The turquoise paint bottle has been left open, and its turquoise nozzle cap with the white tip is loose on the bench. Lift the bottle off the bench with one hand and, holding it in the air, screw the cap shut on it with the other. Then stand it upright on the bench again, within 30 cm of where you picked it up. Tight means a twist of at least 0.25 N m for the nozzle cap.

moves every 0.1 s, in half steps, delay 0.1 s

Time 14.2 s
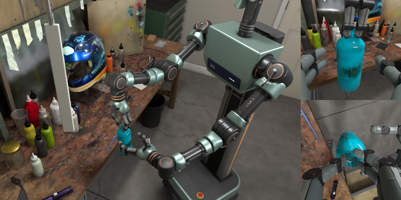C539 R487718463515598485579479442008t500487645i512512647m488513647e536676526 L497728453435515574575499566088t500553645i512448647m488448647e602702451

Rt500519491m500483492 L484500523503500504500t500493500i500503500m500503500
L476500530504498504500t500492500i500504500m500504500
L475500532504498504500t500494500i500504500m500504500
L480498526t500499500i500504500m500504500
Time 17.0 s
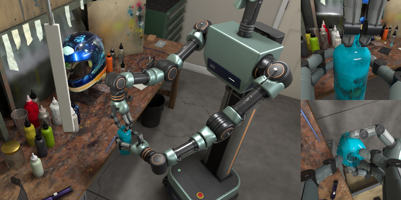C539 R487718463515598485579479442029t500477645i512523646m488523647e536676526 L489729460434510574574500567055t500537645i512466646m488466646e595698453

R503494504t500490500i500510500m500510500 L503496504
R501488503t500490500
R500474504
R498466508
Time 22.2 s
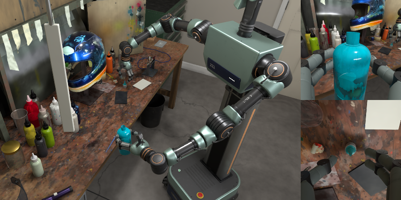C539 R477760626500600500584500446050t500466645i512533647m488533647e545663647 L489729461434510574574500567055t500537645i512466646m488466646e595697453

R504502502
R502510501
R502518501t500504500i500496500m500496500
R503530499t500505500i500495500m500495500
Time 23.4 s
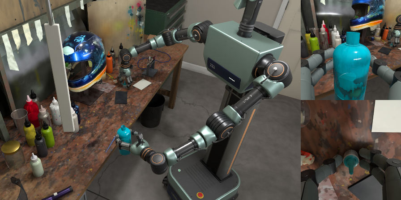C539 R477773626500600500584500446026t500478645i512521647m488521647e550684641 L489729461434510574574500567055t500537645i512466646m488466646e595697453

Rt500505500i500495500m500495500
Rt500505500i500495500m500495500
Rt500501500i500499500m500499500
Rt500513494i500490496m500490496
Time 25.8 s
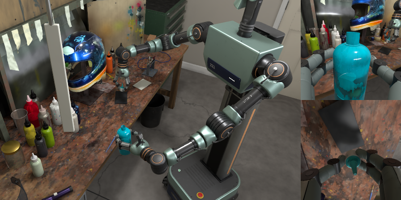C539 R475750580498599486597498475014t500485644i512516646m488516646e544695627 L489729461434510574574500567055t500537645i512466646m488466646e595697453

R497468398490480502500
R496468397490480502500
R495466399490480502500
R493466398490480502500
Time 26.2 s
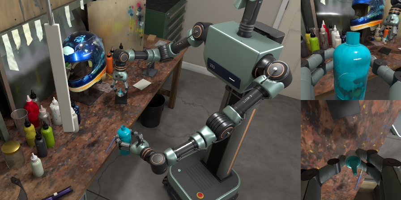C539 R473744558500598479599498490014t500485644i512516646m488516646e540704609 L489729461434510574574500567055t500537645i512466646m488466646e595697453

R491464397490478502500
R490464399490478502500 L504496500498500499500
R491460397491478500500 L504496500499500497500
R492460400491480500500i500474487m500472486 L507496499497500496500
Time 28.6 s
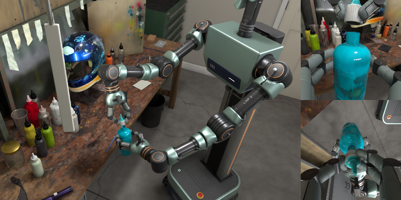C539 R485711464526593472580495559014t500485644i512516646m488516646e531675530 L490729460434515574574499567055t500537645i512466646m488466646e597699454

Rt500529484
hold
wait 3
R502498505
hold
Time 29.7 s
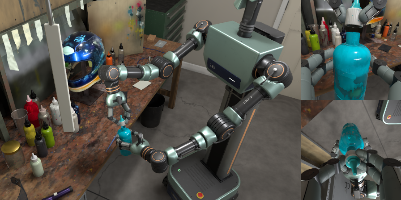C539 R485712465526593472580496559014t500485644i512516646m488516646e531675530 L490729460434515574574499567055t500537645i512466646m488466646e597699454

R504510500
R504508500
R505504498
R508500497
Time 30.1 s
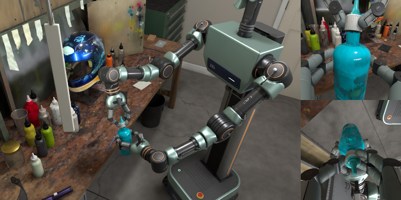C539 R485714464526593472580495559014t500485644i512516646m488516646e531676530 L490729460434515574574499567055t500537645i512466646m488466646e597699454

R508498497
R505498498
R504498500502500501500
R506498501504500504500
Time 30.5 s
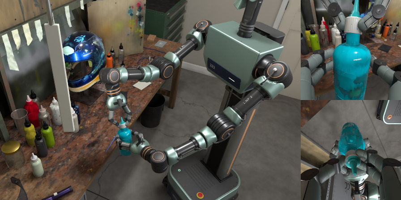C539 R486714463526593472580495559014t500485644i512516646m488516646e532675530 L490729460434515574574499567055t500537645i512466646m488466646e597699454

R506498501510500507500
R509498500511500510500
R507498499513500511500m500472485
R505498498513500511500
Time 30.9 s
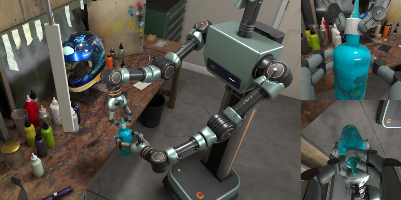C539 R487714463521595478581496559014t500485644i512516646m488516646e534675527 L490729460434515574574499567055t500538645i512466646m488466646e597699454

R503500499513500511500
R503502499511500510500
R504504502
R503504504503500504500
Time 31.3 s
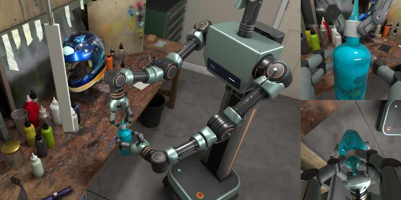C539 R487715463514598486581496559014t500485644i512516646m488516646e535673525 L490729460434515574574499567055t500537645i512466646m488466646e597699454

hold
hold
hold
R504502502
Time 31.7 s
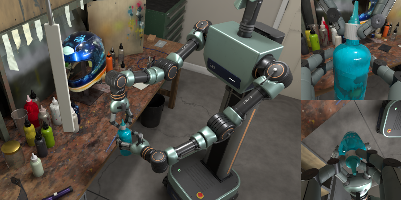C539 R487715463513598487581497559014t500485644i512516646m488516646e536674525 L490729460434515574574499567055t500537645i512466646m488466646e597699454

R505508503
R505510503
R504508502
R504504502500504500500
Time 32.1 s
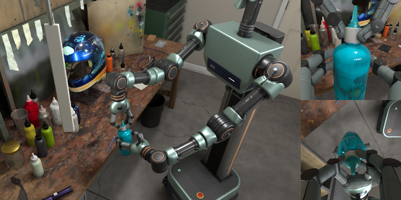C539 R487717463513598487581497559014t500484644i512515645m488515646e536675525 L490729460434515574574499567055t500537645i512466646m488466646e597699454

R504502502501512498500
R504502502504534496500
R503502504508556493500
R503502504512582490500
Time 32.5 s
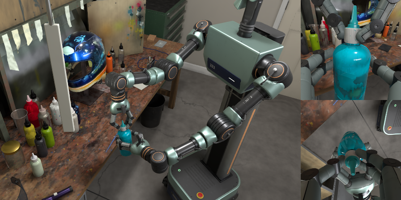C539 R487717463514598487589493545014t500484644i512515645m488515646e536674525 L490729460434515574574499567055t500537645i512466646m488466646e597699454

R502502505513602487500 L503494504500498500500
R504502506516612486500 L503494504500496500500
R504504504516616486500 L504494504500496500500
R506502505516616486500 L505494503499496502500
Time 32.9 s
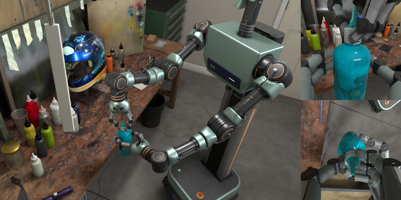C539 R487717463514598487596483476014t500484644i512515645m488515646e536675525 L490729460433515572573499568055t500537645i512466646m488466646e598701455

R506502505516616486500 L504494502499494502500
R504502504516614486500
R505502503516616486500 L504494502500494500500
R505502503516618486500 L504494502499494502500
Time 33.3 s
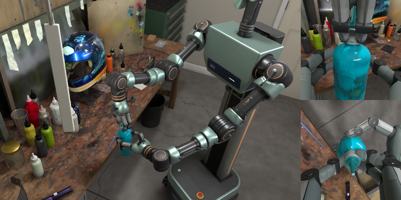C539 R487717463513598487546482413014t500484644i512515645m488515646e537676525 L490729460430515570571500570055t500537645i512466646m488466646e600704457

R507504504515618483500
R505502503515616483500 L503494504499496502500
R505502503517614484500 L503496504499494502500
R506502501517616484500 L503496504499494502500
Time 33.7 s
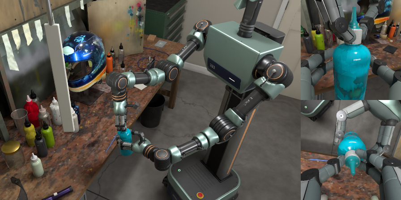C539 R488717463514598487466492406014t500484644i512515645m488515645e537676525 L490729460427515567568500573055t500537645i512466646m488466646e602706459

R507502499516614486500 L504494502499496502500
R507502499514616485500 L504494502499496502500
R504500500514616485500 L504496502497496501500
R504502500515614483500 L503496504497494501500
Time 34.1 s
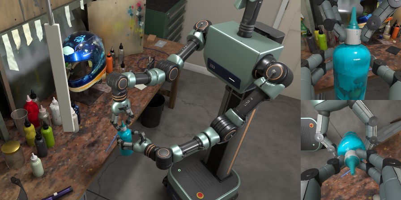C539 R488717463513598487408507461014t500484644i512515645m488515645e537677525 L490729460425515565565501576055t500537645i512466646m488466646e604708460

R503500499515614483500 L503494504499494502500
R503502499517616484500 L503496504
R503500499516616486500 L501496503499496502500
R503500499514616485500 L503496504499494502500
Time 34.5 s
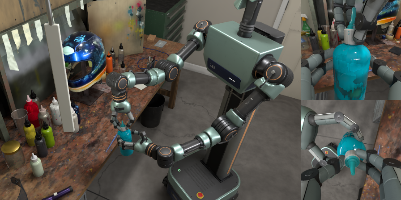C539 R488717463513598487410517541014t500484644i512515645m488515646e537675525 L490729460423515562563502578055t500537645i512465646m488466646e605709462

R502502501514614485500
R502500501514616485500 L503496504500496500500
R502500501514616485500 L501494503499494502500
R502500501514616485500 L504496502499494502500
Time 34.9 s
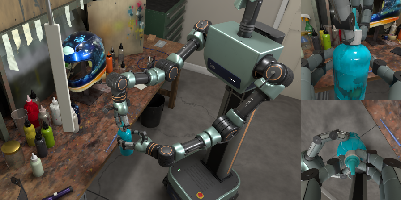C539 R488717462513598487470516594014t500484644i512515645m488515646e537675525 L490729460421515559560502580055t500537645i512465646m488466646e607711464

R501502503514610485500 L504496502499496502500
R501500503513594488500
R501500503510576489500 L501496503500498500500
R501500503505548494500
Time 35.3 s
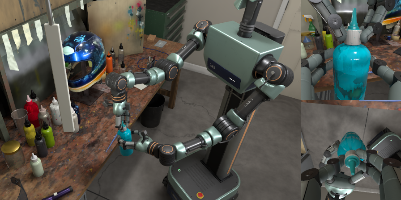C539 R487718462514598487545505589014t500484644i512515645m488515646e536674525 L490729460419514557557503582055t500537645i512466646m488466646e608712465

R503500504504526497500
hold
hold
hold
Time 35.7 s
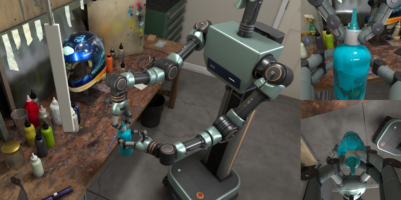C539 R487718463513598488555503584014t500484644i512515645m488515646e536674525 L490729460419514556557503582055t500537645i512466646m488466646e608712465

hold
L504496502500498500500
hold
L504496502500496500500
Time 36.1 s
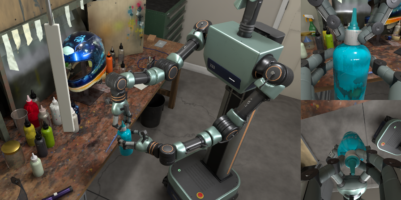C539 R487718463513598488555503584014t500484644i512515645m488515646e536674525 L490729460418514556557503582055t500537645i512466646m488466646e608712466

L502496501500496500500
R502500501498502499500 L502496501499494502500
L502496501499494502500
L504496502499494502500
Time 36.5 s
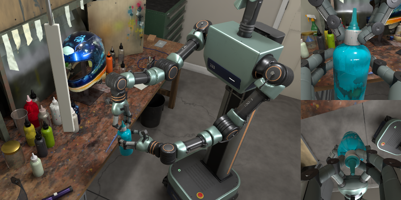C539 R487718462514598487555503583014t500484644i512515645m488515646e536674525 L490729460416514553554504584055t500537645i512466646m488466646e609713467

L503494504500494500500
L503496504500494500500
L503496504500494500500
hold
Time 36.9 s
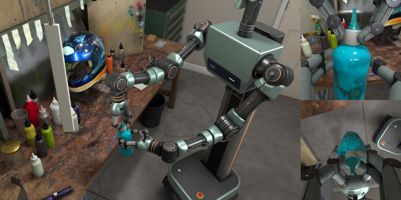C539 R487718462514598487555503583014t500484644i512515645m488515646e536674525 L490729460414514550551504586055t500537645i512466646m488466646e611715470

L504496502499498502500
hold
hold
hold
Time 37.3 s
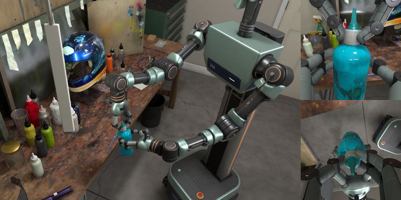C539 R487718462514598487555503583014t500484644i512515645m488515646e536674525 L490729460413514548549505587055t500537645i512466646m488466646e611715470

Rt500516493i500487495m500485494
Rt500499500i500499500m500499500
Rt500498500i500501500m500501500
Rt500498500i500503500m500502500
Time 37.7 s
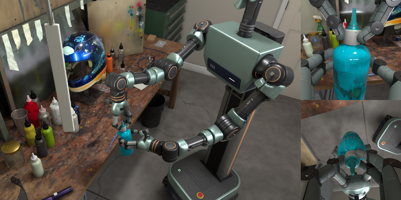C539 R487718462514598487555503583017t500482645i512516646m488516646e536674525 L490729460413514548549505587055t500537645i512465646m488466646e611715470

Rt500497500i500504500m500503500
Rt500494500i500507500m500507500
Rt500493501i500508501m500508501 L502496501
Rm500508501
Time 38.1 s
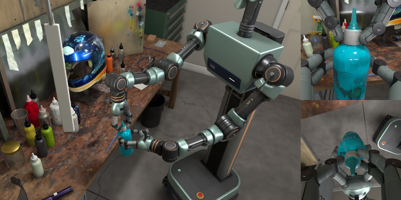C539 R487718462514598487555503583026t500478645i512521646m488521646e536674525 L490729460413514548549505587055t500537645i512466646m488466646e611715470

Ri500503501m500504501
Rm500501500
R504496502499494502500t500499500m500499500
R505496503498480504500
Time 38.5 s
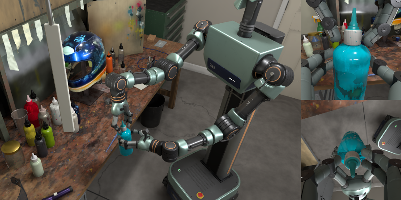C539 R487718462514598487554504584035t500474646i512526647m488526647e536674525 L490729460413514548549505587055t500537645i512466646m488466646e611715470

R505498503495454506500
R504498502488422510500
R504496502484400514500
R504496504486390515500
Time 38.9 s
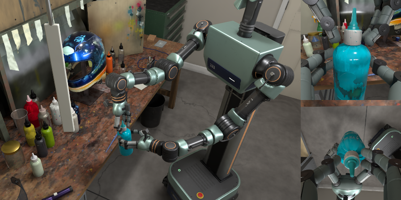C539 R487718462514598487518510598035t500473646i512526647m488526647e536675525 L490729460413514548549505587055t500537645i512466646m488466646e611715470

R505498503485386517500
R505496503483386516500
R505498503485400513500
R504498504490422511500
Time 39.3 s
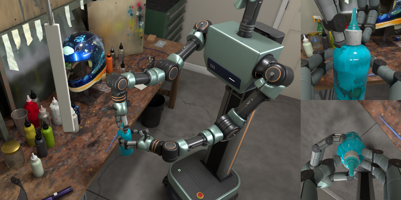C539 R488718462513598487443519580035t500473646i512526647m488525647e537676525 L490729460413514548549505587055t500537645i512466646m488466646e611715470

R503498504495452506500
R504498502496478503500
hold
hold
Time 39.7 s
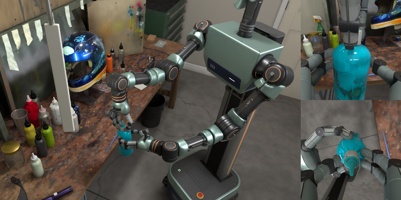C539 R488718462514598487421519559035t500473646i512526647m488525647e537676525 L490729460413514548549505587055t500537645i512466646m488466646e611715470

hold
R503496504502500501500
R503494504
hold
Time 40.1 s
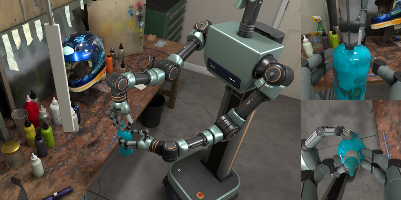C539 R488718463513598487421518559035t500473646i512526647m488525647e537675525 L490729460413514548549505587055t500537645i512466646m488466646e611715470

R503494504
Rt500504500i500495500m500495500
Rt500505500
Rt500505500i500494500m500495500
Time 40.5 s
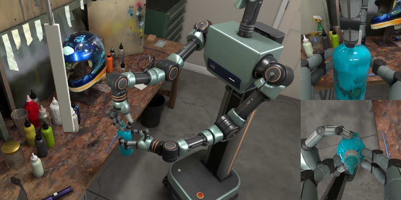C539 R488717463513598487421518559031t500475646i512524647m488524647e537675525 L490729460413514548549505587055t500537645i512466646m488466646e611715470

Rt500505500i500494500m500495500
Rt500505500i500494500m500495500
Rt500505500i500494500m500495500
Rt500501500i500499500m500495500
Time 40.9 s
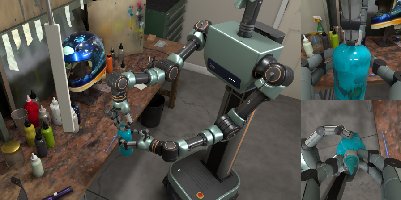C539 R488717463513598487421518559020t500480646i512518647m488518647e537675525 L490729460413514548549505587055t500537645i512466646m488466646e611715470

Rm500494500
Rt500509497i500493497m500495498
Rt500522491i500483494m500486494
Rt500528486i500478491m500482491
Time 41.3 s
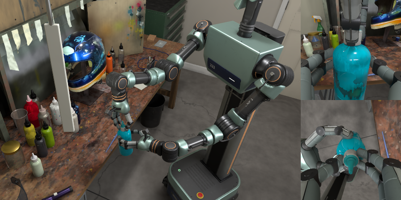C539 R488717463513598488421518559018t500481646i512517647m488515647e537675525 L490729460414514548549505587055t500537645i512466646m488466646e611715470

Rt500526487
Rm500481491
Rm500481492
hold
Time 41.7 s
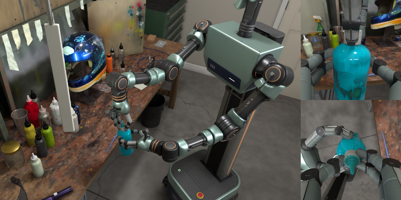C539 R488717463513598488421518559015t500483645i512516647m488515646e537675525 L490729460414514548549505587055t500537645i512466646m488466646e611715470

R504496502502504501500
R504496502503514499500
R504498502504534496500
R503498504505554494500
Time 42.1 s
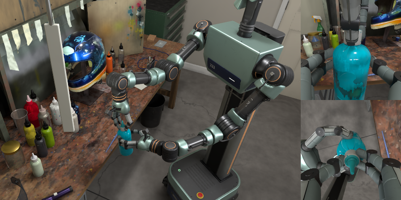C539 R488717463513598488425518564015t500483645i512516647m488515646e537675524 L490729460414514548549505587055t500537645i512466646m488466646e611715470

R503498504509572491500
R503498504510582489500t500526487i500478491m500480491
R502496501509574491500t500529484i500476489m500477489 L502496501500498500500
R502498501508558493500t500532482i500472487m500475488 Lt500474493i500524494m500524494
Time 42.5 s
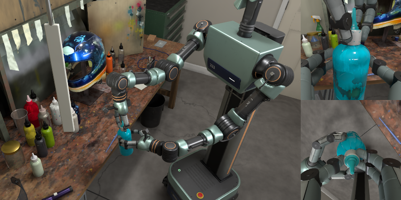C539 R488717463513598487466516593014t500483645i512517647m488512646e537675525 L490729460414514549550505586055t500536645i512465647m488465647e611715470

R501498503504536496500t500533480i500469484m500479489
R501498503503518499500t500533481
Ri500470486
R503496504501506498500
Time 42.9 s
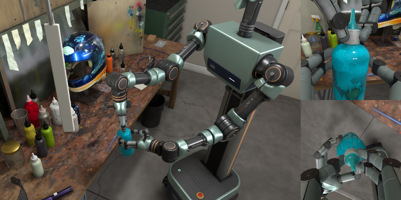C539 R488717462512598488485514598013t500484645i512518647m488512645e537675524 L490729461415514550551504586055t500536644i512464647m488464647e610714469

hold
R503498504
L502496501
R503490504e498486499 L502490501e502494505
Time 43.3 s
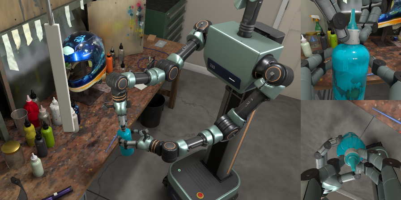C539 R488717463513598488486514598014t500484645i512518647m488512645e537675524 L490729461415514550551504586055t500536644i512464647m488464647e610714469

R504478502e497474501 L502476501e502480505
R504462502e496458500 L502460501e503466504
R503450504e496450498 L502450501e502460505
R503444504e496446500 L502442501e502458505
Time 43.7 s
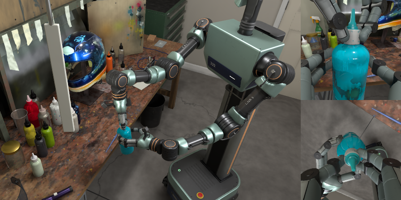C539 R488712463513598488486514598014t500484645i512518647m488512645e537669524 L490724461415514550551504586055t500536644i512464647m488464647e610708469

R503444504e496446500 L502442501499494502500e502458505
R503450504e496448500 L502450501t500475494i500526493e502458505
R503456504e497450501 L502454501e503458504
R504458502i500469485m500479490e497450501 L503456499e501458503
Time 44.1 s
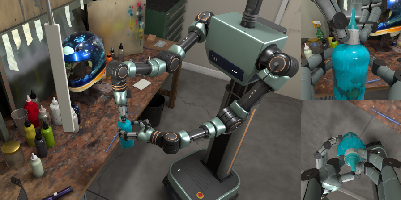C539 R488701463513598488486514598013t500484645i512518647m488512645e537659524 L490713461414514550551504586055t500536644i512464647m488464647e610699470

R504454502e497450501 L503452499e501456503
R503456504e496450500 L502454501e501458503
R503456504e496452500 L502454501e500458504
R503456504e496450500 L502454501e500458504
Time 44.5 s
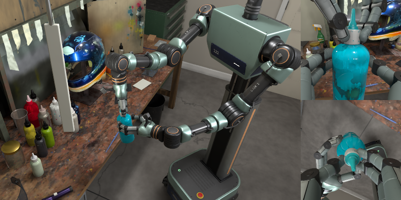C539 R488692463513598488486514598013t500484645i512518647m488512645e537650524 L490704461414514550551504586055t500536644i512464647m488464647e610690470

R503458504e497452501 L502458501e501458503
R503468504e497454501 L502466501e501458503
R503480504e497468501 L502480501e501470503
hold
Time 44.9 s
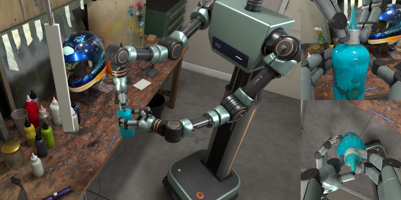C539 R488685463513598488486514598013t500484645i512518647m488512645e537642524 L490697461414514550551504586055t500536644i512464647m488464647e610682469

hold
L503496499
hold
Lt500477495i500524493m500524494
